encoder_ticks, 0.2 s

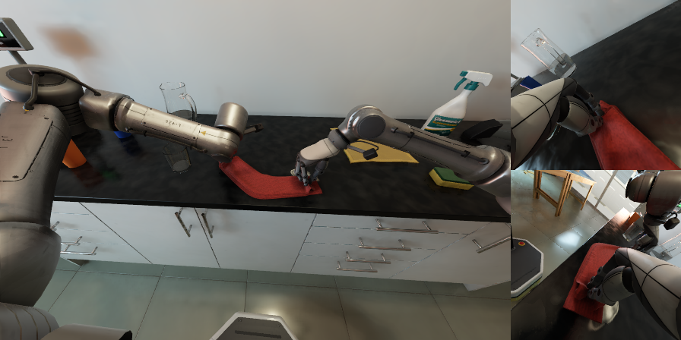R joints 63 62 -51 120 106 -67 -30, 539 -131 169, 0 0 -100, -11 99 0, 0, tips 17 41 135, 25 54 136, 7 53 136, -11 51 132. L joints 92 53 -94 122 61 -91 127, 631 149 169, -1 0 -100, -82 -58 0, 0, tips 18 -47 132, 25 -61 135, 6 -57 134, -11 -56 131. Torso joints 647. Base. Head 5 43. Camera 139 6 582, 73 6 -69, 8 -100 0
2759,2749,1470,3411,3254,1285,1709,0,17,41,135,25,54,136,7,53,136,-11,51,132,3100,2646,982,3438,2740,1008,3493,0,18,-47,132,25,-61,135,6,-57,134,-11,-56,131,647,0,0,2048,2101,2537

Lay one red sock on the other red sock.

2755,2750,1469,3414,3248,1288,1708,0,19,59,129,23,44,132,6,49,133,-11,51,132,3094,2645,979,3439,2728,1009,3498,0,18,-55,129,23,-53,132,6,-57,134,-11,-56,131,647,0,0,2048,2102,2537
